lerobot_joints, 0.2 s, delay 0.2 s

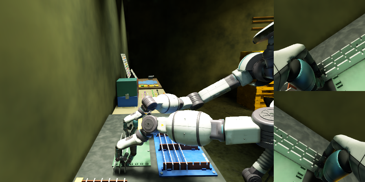R joints 78 13 -48 67 19 -67 40, 969 -31 29, 11 0 -99, 99 -1 11, 0, tips 22 50 152, 25 67 154, 8 55 87. L joints 92 40 -76 69 48 -48 39, 970 294 30, 11 1 -99, -99 1 -11, 0, tips 21 -49 152, 25 -66 154, 9 -54 90. Torso joints 479. Base. Camera 869 1078 558, 3 -98 -20, -100 -3 -4
{"right_j1.pos": 78.4, "right_j2.pos": 13.0, "right_j3.pos": -48.5, "right_j4.pos": 67.2, "right_j5.pos": 19.0, "right_j6.pos": -67.0, "right_j7.pos": 39.9, "right_grip.pos": 0, "right_thumb_x.pos": 21.6, "right_thumb_y.pos": 49.6, "right_thumb_z.pos": 152.3, "right_index_x.pos": 25.0, "right_index_y.pos": 66.7, "right_index_z.pos": 154.4, "right_middle_x.pos": 8.5, "right_middle_y.pos": 54.6, "right_middle_z.pos": 87.0, "left_j1.pos": 91.9, "left_j2.pos": 39.8, "left_j3.pos": -75.9, "left_j4.pos": 69.5, "left_j5.pos": 48.5, "left_j6.pos": -47.9, "left_j7.pos": 39.2, "left_grip.pos": 0, "left_thumb_x.pos": 21.5, "left_thumb_y.pos": -48.8, "left_thumb_z.pos": 152.2, "left_index_x.pos": 24.9, "left_index_y.pos": -66.5, "left_index_z.pos": 154.1, "left_middle_x.pos": 8.9, "left_middle_y.pos": -53.6, "left_middle_z.pos": 89.8, "t1.pos": 478.6, "forward.pos": 0.0, "left.pos": 0.0, "turn_left.pos": 0.0}

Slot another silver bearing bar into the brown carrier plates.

{"right_j1.pos": 79.2, "right_j2.pos": 15.7, "right_j3.pos": -48.3, "right_j4.pos": 76.0, "right_j5.pos": 20.7, "right_j6.pos": -74.1, "right_j7.pos": 41.3, "right_grip.pos": 0, "right_thumb_x.pos": 26.6, "right_thumb_y.pos": 83.6, "right_thumb_z.pos": 136.2, "right_index_x.pos": 31.7, "right_index_y.pos": 32.5, "right_index_z.pos": 135.8, "right_middle_x.pos": 8.5, "right_middle_y.pos": 54.7, "right_middle_z.pos": 81.1, "left_j1.pos": 93.8, "left_j2.pos": 44.2, "left_j3.pos": -75.0, "left_j4.pos": 78.1, "left_j5.pos": 48.9, "left_j6.pos": -53.2, "left_j7.pos": 41.4, "left_grip.pos": 0, "left_thumb_x.pos": 26.5, "left_thumb_y.pos": -82.8, "left_thumb_z.pos": 135.8, "left_index_x.pos": 31.8, "left_index_y.pos": -33.7, "left_index_z.pos": 136.2, "left_middle_x.pos": 8.9, "left_middle_y.pos": -53.6, "left_middle_z.pos": 83.7, "t1.pos": 479.4, "forward.pos": 0.0, "left.pos": 0.1, "turn_left.pos": 0.0}
